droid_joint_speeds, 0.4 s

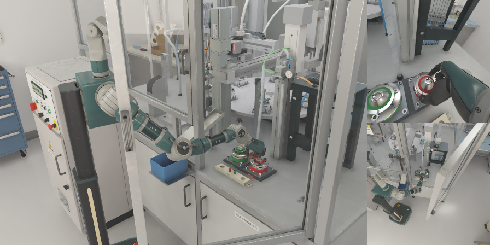R joints 41 21 -26 57 21 -50 48, 741 -218 108, 18 32 -93, 88 -48 1, 39, tips 15 10 125, 15 83 125, 6 45 63, -10 42 56, -22 42 51. Torso joints 806. Base. Camera -186 -1480 1034, 35 83 -43, 91 -41 -5

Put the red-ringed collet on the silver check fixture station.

[0.15, -0.07, 0.01, -0.31, 0.02, 0.11, -0.05, 0.75, 0.000, 0.000, 0.000, 0.000, 0.000, 0.000, 0.000, 0.000, 0.000, 0.000, 0.000, 0.000, 0.000, 0.000, 0.000, 0.000, 0.000, 0.000, 0.000]
